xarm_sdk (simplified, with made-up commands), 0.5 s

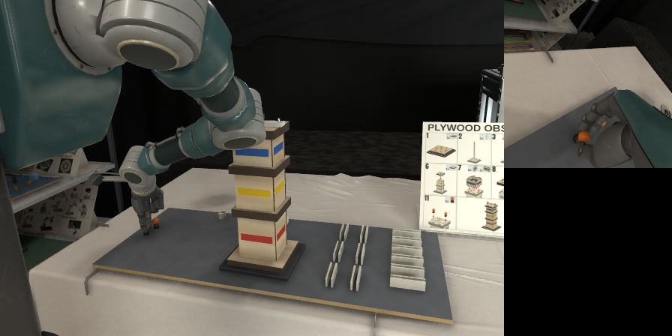R 520 218 47, 0 0 -100, 87 50 0, 11, tips 16 32 124, 23 59 125, 6 58 125, -10 40 60, -21 41 55. Base. Camera -336 -407 498, 90 33 -29, 33 -94 -5
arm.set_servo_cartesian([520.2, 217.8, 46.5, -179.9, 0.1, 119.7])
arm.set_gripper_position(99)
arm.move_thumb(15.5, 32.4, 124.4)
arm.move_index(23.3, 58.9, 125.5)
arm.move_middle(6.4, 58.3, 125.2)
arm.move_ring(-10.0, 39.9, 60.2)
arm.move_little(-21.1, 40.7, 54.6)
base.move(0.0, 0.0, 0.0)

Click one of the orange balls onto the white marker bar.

arm.set_servo_cartesian([520.0, 218.2, 78.6, -179.9, 0.0, 119.7])
arm.set_gripper_position(0)
arm.move_thumb(15.8, 39.7, 122.6)
arm.move_index(22.8, 56.0, 124.3)
arm.move_middle(6.1, 54.7, 123.5)
arm.move_ring(-9.9, 41.3, 57.3)
arm.move_little(-21.2, 40.8, 51.9)
base.move(-0.1, -0.1, 0.0)
